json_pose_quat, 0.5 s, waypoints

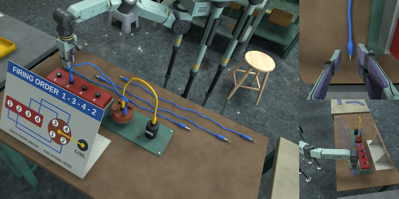R 895 107 926, 4 -5 -100, 76 64 0, 32. Base. Camera 940 1063 1742, -33 -56 -76, -92 36 13
{"arm": {"position": [0.895, 0.107, 0.926], "rotation": [0.030, 0.422, 0.906, -0.013], "gripper": 0.032}, "base": [0.000, 0.000, 0.000]}

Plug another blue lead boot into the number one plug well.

{"arm": {"position": [0.899, 0.109, 0.879], "rotation": [0.035, 0.418, 0.908, -0.013]}}
